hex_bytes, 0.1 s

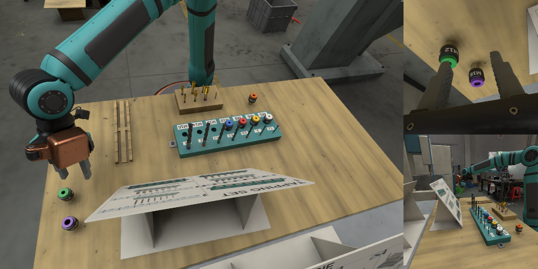R -273 528 211, 2 94 -34, 100 -1 4, 47. Camera 627, 9 83 56, 99 -11 0

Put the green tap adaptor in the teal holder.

7F97CA864800800800923
